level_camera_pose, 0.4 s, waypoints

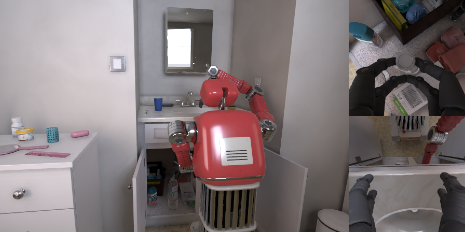R 256 179 1404, 0 100 0, -99 0 -14, 126, tips 18 -74 147, 18 74 147, -18 74 147, -18 -74 147. L 13 821 1610, -39 89 24, 50 -2 87, 28, tips 19 19 145, 18 -25 145, -18 -4 140, -18 4 140. Camera 1033, 0 18 98, 100 -1 0
R564545601500600500401500486126t500500500i500500500m500500500r500500500 L503705653461589524550498587028t500500500i500500500m500500500r500500500

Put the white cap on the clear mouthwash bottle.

R564545602 L502710649474591533578500562013t499459474i500558459m500536470r500464470
